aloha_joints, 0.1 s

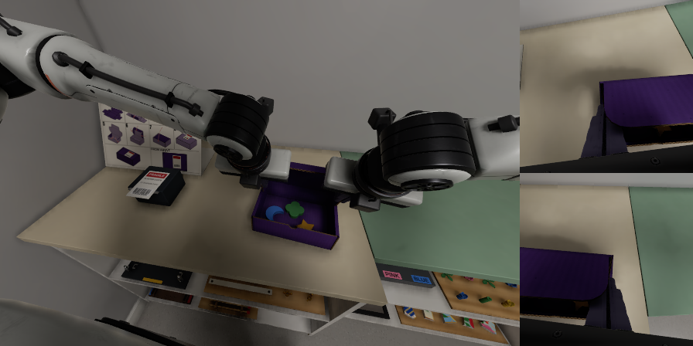R joints 118 31 -107 125 76 -77 100, 461 -96 1013, 53 -1 -85, -6 -100 -3, 2. L joints 119 31 -108 125 77 -76 99, 461 97 1012, 52 1 -85, 5 -100 2, 2. Torso joints 354. Base. Head 15 42. Camera 150 22 1330, 72 19 -67, 26 -97 0
[2.075, 0.542, -1.890, 2.182, 1.336, -1.323, 1.734, 0.01, 2.063, 0.539, -1.873, 2.181, 1.333, -1.341, 1.743, 0.01, 0.354, 0.000, 0.000, 0.000, 0.261, 0.732]

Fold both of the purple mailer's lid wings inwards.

[2.054, 0.522, -1.980, 2.239, 1.091, -1.299, 1.865, 0.00, 2.025, 0.521, -1.948, 2.234, 1.094, -1.338, 1.865, 0.00, 0.355, 0.000, 0.000, 0.000, 0.260, 0.732]
